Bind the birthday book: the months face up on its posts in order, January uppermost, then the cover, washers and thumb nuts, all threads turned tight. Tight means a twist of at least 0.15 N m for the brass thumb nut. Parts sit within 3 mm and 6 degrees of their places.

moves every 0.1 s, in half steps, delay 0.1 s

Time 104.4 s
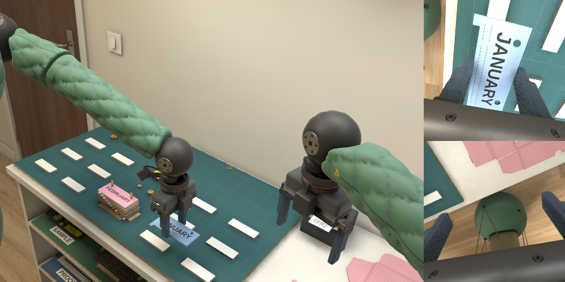C531 R553632386500600500565500424110e599599270 L484679442501600500561500579049e370577476

L422498571e402552501
L419498572e397556498
L420500570e402560494
L422500571e407564491
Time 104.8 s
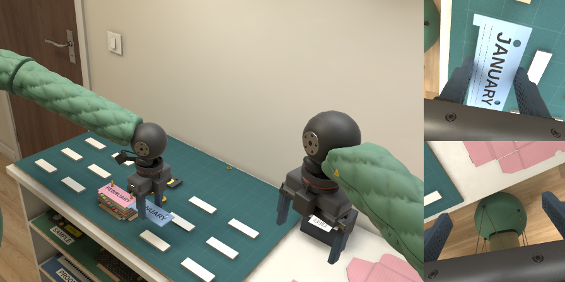C531 R553632385500600500565500424110e599599270 L464680459500600499561500579049e346590475

L422500571
L423498570
L427498568
L435498561
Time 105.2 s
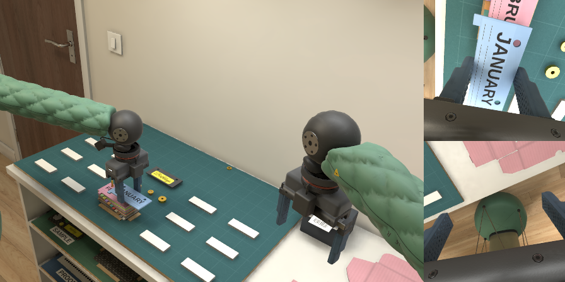C531 R553632386500600500565500424110e599599270 L450680472500600499561500579049e325607470

L451498546
L468496529
L485496514
hold
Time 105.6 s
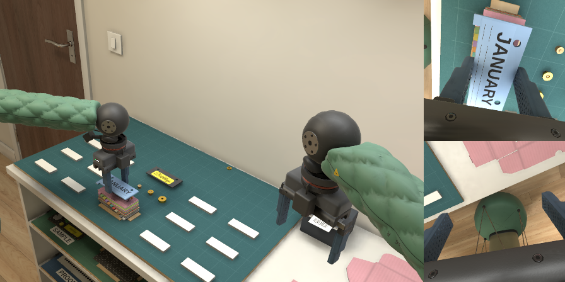C531 R553632385500600500565500424110e599599270 L443681480500600500561500579049e317616467

hold
hold
hold
hold
L498496496
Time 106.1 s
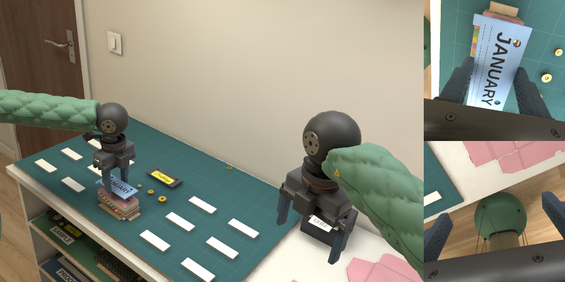C531 R553632386500600500565500424110e599599270 L443681480500600500561500579049e317616467

L499494494
hold
L500496497
hold
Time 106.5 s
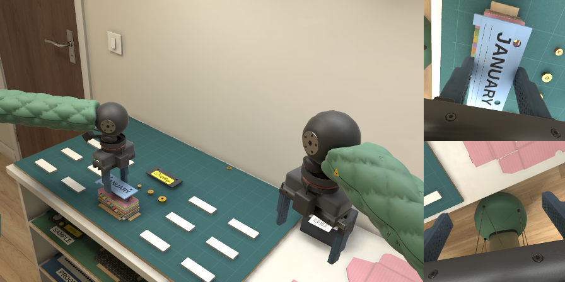C531 R553632386500600500565500424110e599599270 L443680480500600500561500579049e317616467

hold
L500502497
L500510497
L498516496
L497520498e508504506
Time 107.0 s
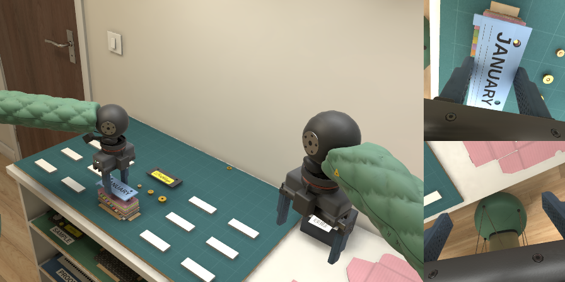C531 R553632386500600500565500424110e599599270 L443684480500600500561500579049e317616467

L498520499e508500506
L500516497
L500506497
hold
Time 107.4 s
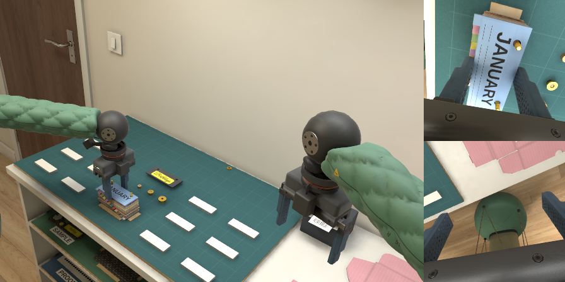C531 R553632386500600500565500424110e599599270 L443687480500600500561500579049e317618468

hold
L500496497
L500496497500498500521
hold
hold
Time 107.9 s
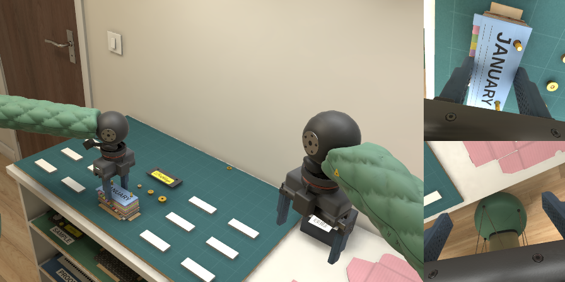C531 R553632386500600500565500424110e599599270 L443687480500600500561500580053e317618468

hold
L500494497
L500480500
L507468508
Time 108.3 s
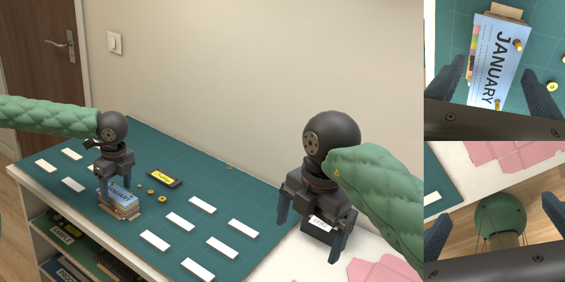C531 R553632386500600500565500424110e599599270 L443685480500600500561500579070e317617468

L529474532
L552488561
L564502578500502500500e595418533
L567512580e600434533
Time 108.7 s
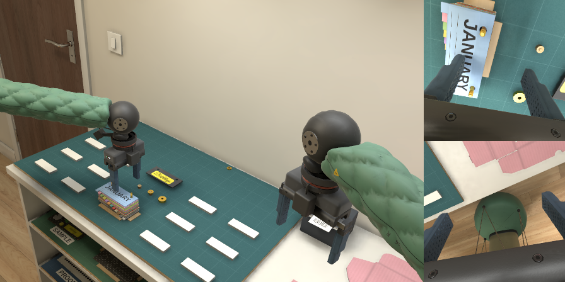C531 R553632385500600500565500424110e599599270 L452683491499600500561501579070e329604472

L567516580e602446531
L568514583e607456530
L564512578
L559512571
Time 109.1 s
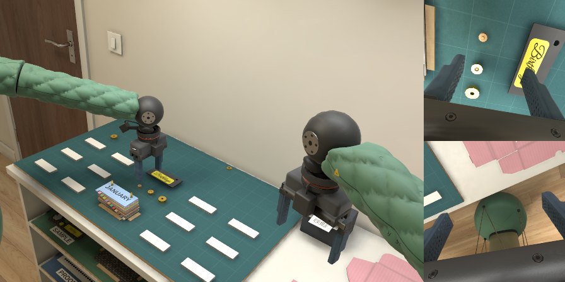C531 R553632386500600500565500424110e599599270 L466687509500600499561501579070e348595477

L543508552
L528504533
L510500513
hold
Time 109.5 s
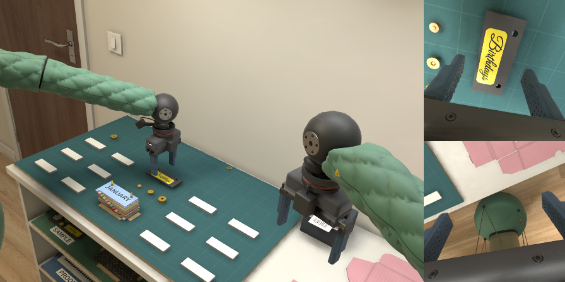C531 R553632386500600500565500424110e599599270 L473689517500600499561501579070e358593479

hold
L498496499
L498500499
L498514499
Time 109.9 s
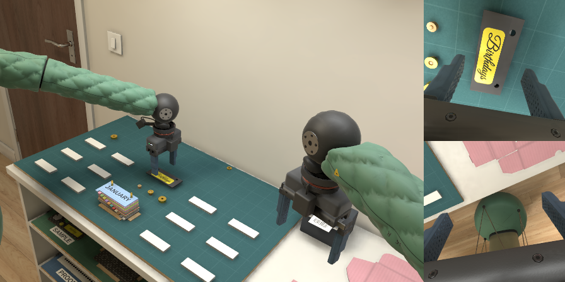C531 R553632385500600500565500424110e599599270 L473689517500600500561500579070e358593479

L497530498
L497536498
L495532496
L497516498
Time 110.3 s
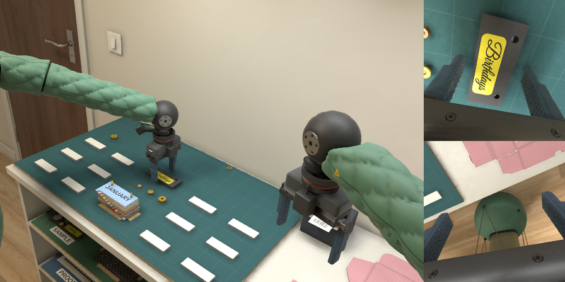C531 R553632386500600500565500424110e599599270 L472696517500600500561500579070e359595480

hold
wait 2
L500496497
L500496497500500500476
hold
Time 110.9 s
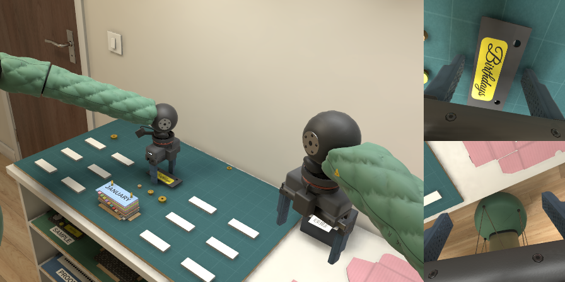C531 R553632386500600500565500424110e599599270 L472697517500600500561500579059e359595480

L500496497
hold
hold
L500496497500500500495
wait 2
L500480497
L498460496
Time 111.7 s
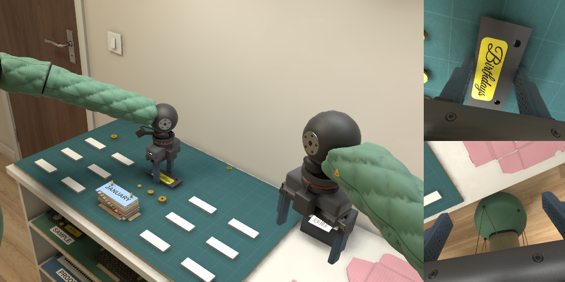C531 R553632386500600500565500424110e599599270 L472696517500600499561500579049e359595480

L494430491
L488414483e482486491
L468424459e460496487
L447452433e439510485
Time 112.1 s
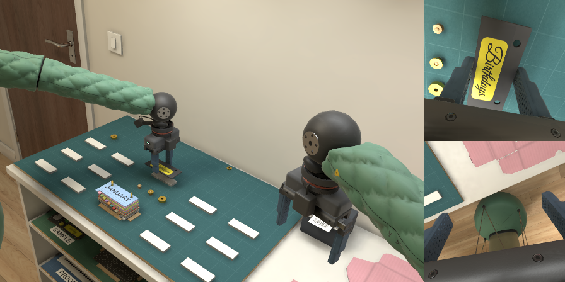C531 R553632385500600500565500424110e599599270 L469682513500600500561500579049e351593477

L435478419e430522483
L433492415e432534484
L433502415
L433504415
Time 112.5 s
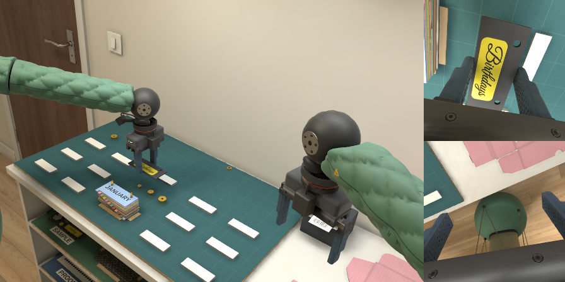C531 R553632385500600500565500424110e599599270 L457679499500600500561500579049e333601472

L437502418
L443500425
L456500445
L474500465
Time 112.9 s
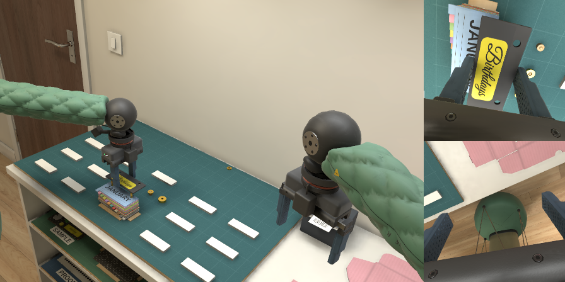C531 R553632385500600500565500424110e599599270 L445680483501600500561500579049e319614468

L487500480
L496498492502500501500
hold
hold
